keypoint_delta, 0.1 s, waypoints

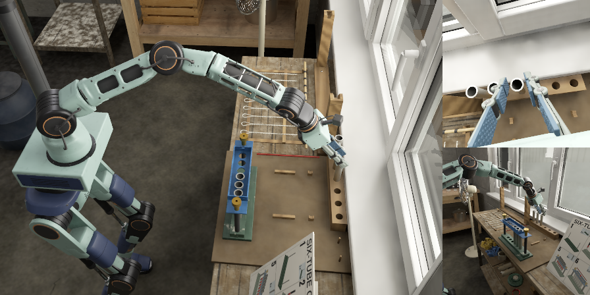R 324 1048 891, 61 79 -1, -2 0 -100, 34. Base. Camera 2017, -3 74 67, 100 4 0

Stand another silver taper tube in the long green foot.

R499499501500500483500500513 B500501500
